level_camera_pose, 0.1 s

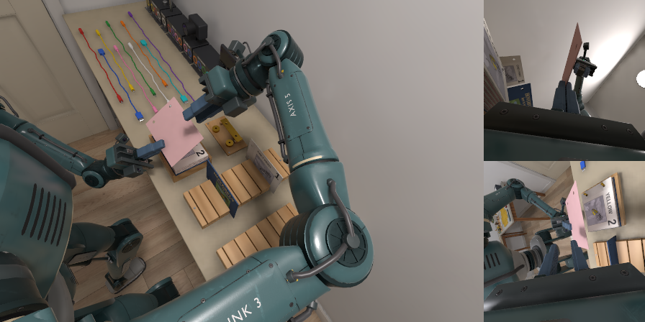R -45 393 344, -69 72 -7, 63 64 43, 26. L -131 514 343, 83 -53 16, -47 -83 -32, 0. Base. Camera 665, 12 85 52, 99 -14 0
R489598336431572493563564543026 L467628336583447516453417468000 B500500500

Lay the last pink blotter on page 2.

R486600337432573494564563544026 L468632337589459520464410476000
